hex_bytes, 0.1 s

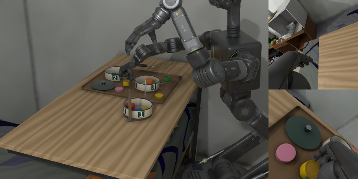R -45 796 1904, 0 100 0, -91 0 42, 23, tips 15 19 124, 16 70 125, 7 43 70, -10 41 62, -21 40 56. L 38 408 1292, 0 100 0, 100 0 8, 96, tips 15 12 123, 21 -106 124, 4 -106 125, -13 -107 122, -28 -104 102. Base. Camera 832, 0 41 91, 100 -1 0

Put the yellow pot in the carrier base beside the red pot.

87179973B802801847EAD8008008008008008008008007F48008007F4800800800800800800800800800000800800800800800800800800800800800800800800800800800800
